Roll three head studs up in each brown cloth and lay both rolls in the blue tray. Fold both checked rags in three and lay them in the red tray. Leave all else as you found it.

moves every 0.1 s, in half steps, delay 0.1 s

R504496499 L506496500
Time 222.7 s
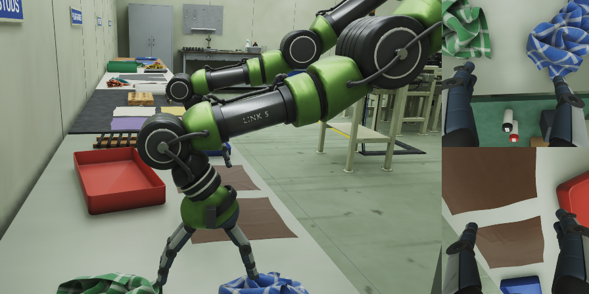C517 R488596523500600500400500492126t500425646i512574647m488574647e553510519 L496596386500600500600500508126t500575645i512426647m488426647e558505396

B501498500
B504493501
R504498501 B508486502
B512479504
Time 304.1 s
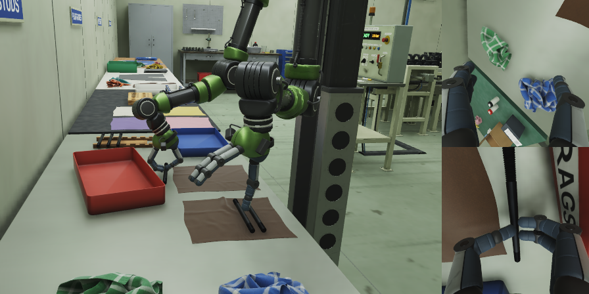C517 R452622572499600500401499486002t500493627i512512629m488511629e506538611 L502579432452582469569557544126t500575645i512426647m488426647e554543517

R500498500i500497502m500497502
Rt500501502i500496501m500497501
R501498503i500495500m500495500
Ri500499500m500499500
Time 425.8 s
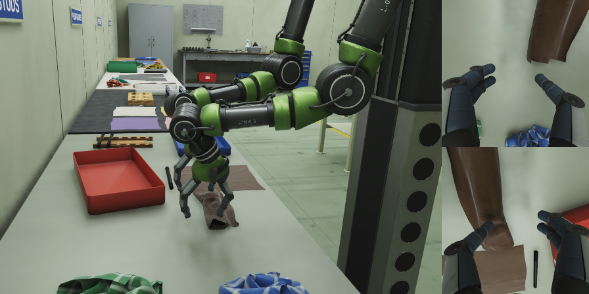C517 R483609510491599490403489479077t500452646i512546647m488546647e545528549 L491608469488599506597510521067t500543646i512459647m488459647e564527454

R528506549499508497500 L521504551501508498500
R528508549501508498500 L523506552501508498500
R529510545501508496500 L522506549501506498500
R527510540501508496500 L521508545501506498500
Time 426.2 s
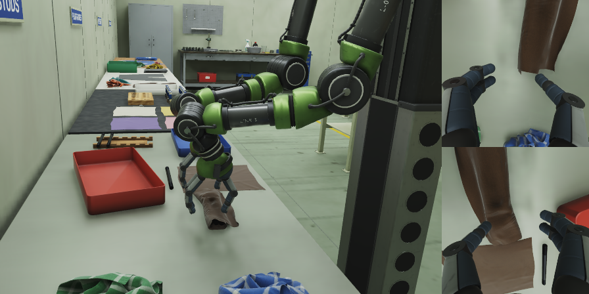C517 R487610517492599490402490483081t500450646i512549647m488549647e550529553 L494609477489599507598509516067t500543646i512459647m488459647e564527456

R524510535 L519508538501506498500
R522510530501504498500 L519508532501506496500
R518508523501504498500 L517508527
R515506518 L515510520
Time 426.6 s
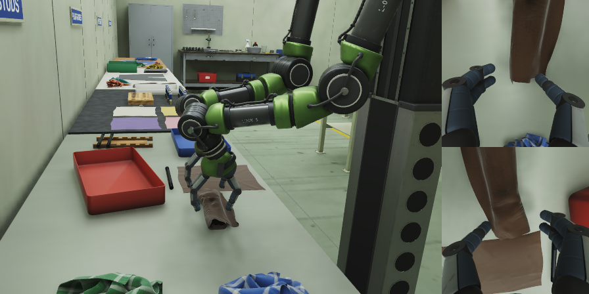C517 R491611523493599490401492486081t500450646i512549647m488549647e554530555 L497611483491599507599508513067t500543646i512459647m488459647e565527458

R509504511499502497500 L511512512
R506504508 L508514507501500498500
R505510504499500497500 L508516503501500496500
R506514502501500496500 L506518502
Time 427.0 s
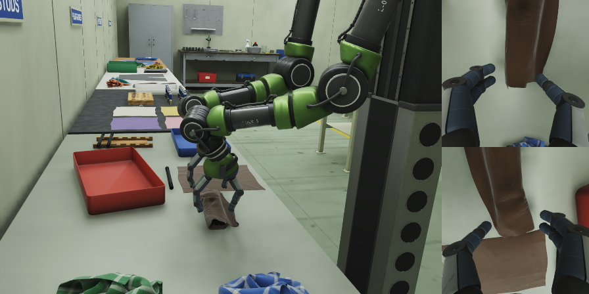C517 R492613525495599490401493487081t500450646i512549647m488549647e555530556 L499613485493599507599506513067t500543646i512459647m488459647e564527458

R506520502502500494500 L506520502502500494500
R506524502502500494500 L504522501502500494500
R506528500500500494500 L504524501500500494500
R504528499500500494500 L502526501500500494500
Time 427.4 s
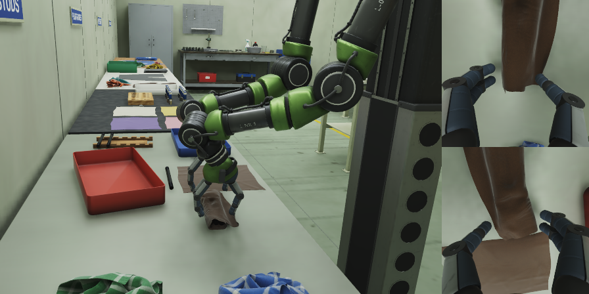C517 R493616525497600491401496487081t500450646i512549647m488549647e554530556 L499616485495600508599504513067t500543646i512459647m488459647e562527459

R503524499500500494500 L503522499500500494500
R501520498502500494500 L503518499
L503510499
hold
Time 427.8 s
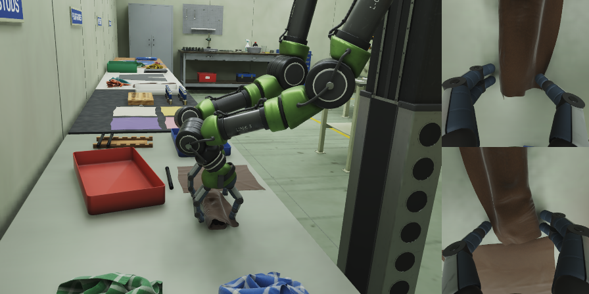C517 R493620525501600491401499487081t500450646i512549647m488549647e550529554 L499619485498600508599501513067t500543646i512459647m488459647e558525460

hold
hold
hold
hold
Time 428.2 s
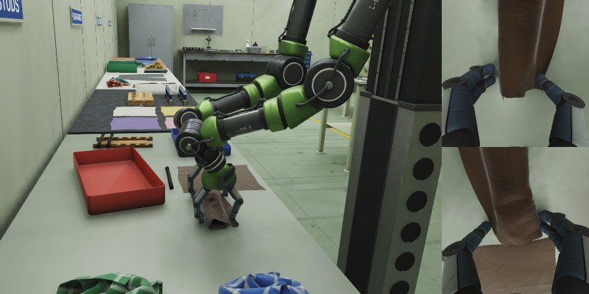C517 R493620525501600491401500487081t500450646i512549647m488549647e549529554 L499620485498600508599501513067t500543646i512459647m488459647e558525460

Rt500504500i500496500m500496500 Lt500496500i500504500m500504500
Rt500505500i500495500m500495500 L504500499t500495500i500505500m500505500
R504498499t500505500 Lt500495500i500505500m500505500
R506498500t500505500i500495500m500495500 L508500501t500495500i500505500m500505500
R508500501t500505500i500495500m500495500 L508498501t500495500i500505500m500505500
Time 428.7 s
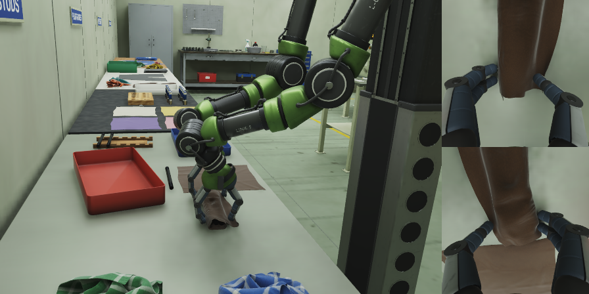C517 R493620525501600491401500487072t500455646i512544647m488544647e550529554 L500620485498600508599500513058t500538646i512463647m488463647e558525460

R508500501t500505500i500495500m500495500 L508498501t500495500i500505500m500505500
R508500501t500505500i500495500m500495500 L508498501t500495500i500505500m500505500
R508500501t500505500i500495500m500495500 L508498501t500495500i500505500m500505500
R508500501t500505500i500495500m500495500 L508500501t500494500i500505500m500505500
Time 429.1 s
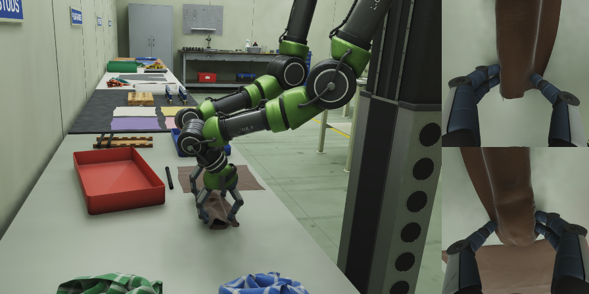C517 R494620525501600491401500487062t500460646i512539647m488540647e550529554 L500620485498600508599500513048t500533646i512468647m488467647e559525460

R508502501t500505500i500495500m500495500 Lt500494500i500505500m500505500
R508502501t500505500i500495500m500495500 L506502500t500494500i500505500m500505500
R508502501t500505500i500495500m500495500 L504502501t500494500i500506500m500506500
R508502501t500505500i500495500m500495500 Lt500498499
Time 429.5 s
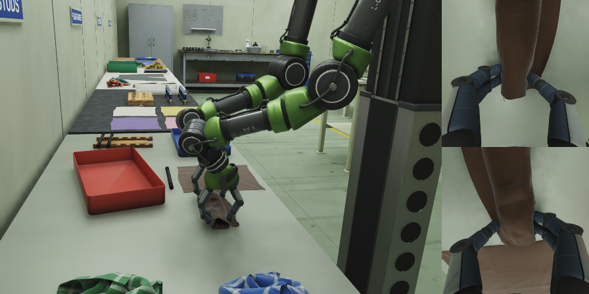C517 R495621525501600491401500487050t500467646i512533647m488534647e551530555 L501620485498600508599501513041t500528646i512470647m488470647e560526459

R506502500t500505500i500495500m500495500 Lt500493498i500505499m500505499
Rt500505500i500495500m500495500 Lt500484495i500512497m500512497
Rt500505500i500494500m500494500 L504502499501500498500t500476491i500518494m500518494
Rt500506500 Lt500474490i500520494m500520494
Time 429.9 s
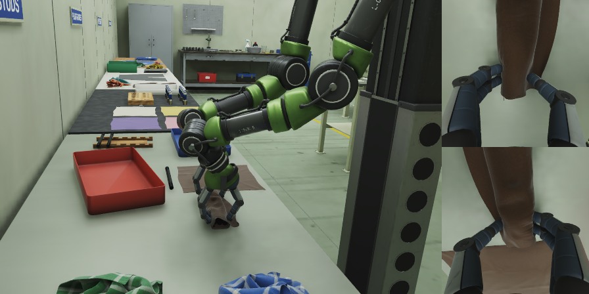C517 R495621525501600491401500487043t500471646i512530647m488531647e552530555 L501620485498600508599501513040t500528646i512471647m488470647e560526460

Rt500501499i500494499
Rt500501499i500498499m500494499 L503504499t500481494i500516496m500517496
Lt500486496i500512497m500513497
Rm500494499 L503502499500500500500t500490498i500509498m500510498
Rt500501500 Lt500494500i500505499m500506499
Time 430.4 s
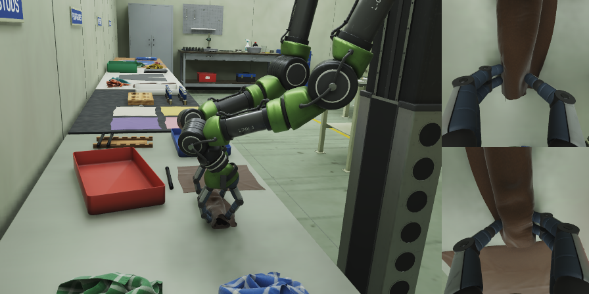C517 R495621525501600491401499487043t500470646i512530647m488530647e552530555 L501619485499600509599500513035t500524644i512472646m488471647e559526459

R504500501i500499500 L504502499t500495500i500504499m500505499
Rm500499500 L504502499
Rt500510497i500493498m500493498 Lt500495499
R502502501t500518494i500486496m500486496
Rt500524492i500481495m500481495
Rt500523492
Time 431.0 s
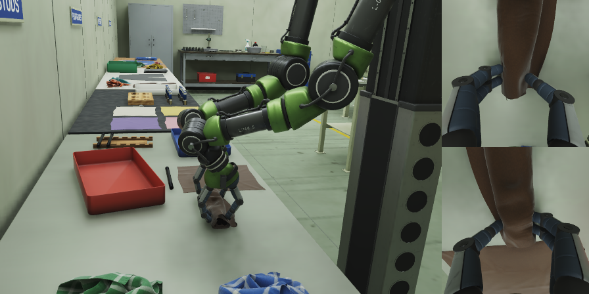C517 R495621525501600491401500487041t500472645i512529646m488530646e552530555 L501619485499600509599500513036t500524645i512472646m488471647e560526459

L503502499
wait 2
R502498501 L503500499
hold
R502496501 L504498499
hold
R502494501 L504496499
R503494499t500519494i500484496m500483496 Lt500495499m500506499
